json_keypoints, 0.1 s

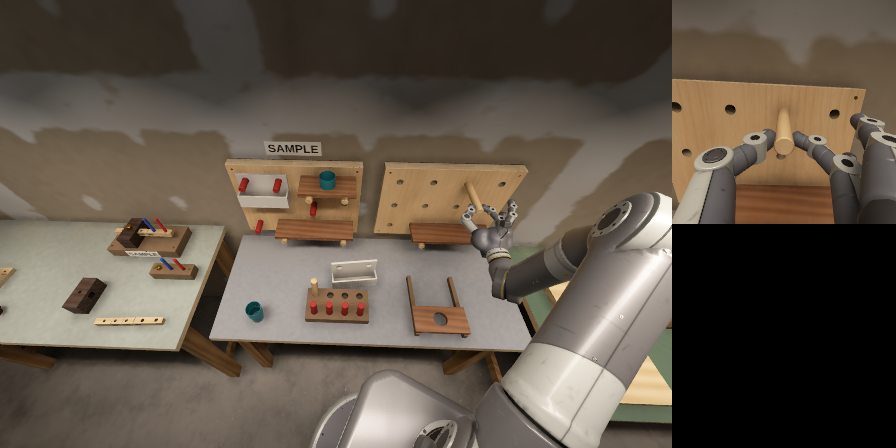R 766 47 403, 91 42 1, 42 -91 0, 18, tips 0 -22 175, 30 95 176, 0 19 177, -30 95 176. Base. Head 28 50. Camera 8 193 1045, 57 30 -77, 47 -88 0
{"arm": {"points": [657.6, -3.5, 401.4, 758.4, 64.2, 402.9, 774.3, 30.2, 402.9], "thumb": [0.0, -21.5, 174.7], "index": [30.3, 94.9, 176.0], "middle": [0.0, 19.3, 177.2], "ring": [-30.3, 94.8, 176.4]}, "base": [0.0, 0.0, 0.000], "head": [0.488, 0.874]}

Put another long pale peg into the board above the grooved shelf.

{"arm": {"points": [660.3, -2.0, 402.2, 764.3, 59.0, 403.8, 773.9, 38.3, 403.8], "thumb": [0.0, 6.3, 161.4], "index": [30.3, 95.7, 175.9], "middle": [0.0, -23.6, 152.4], "ring": [-30.3, 94.0, 175.9]}, "base": [0.1, 0.0, 0.000]}
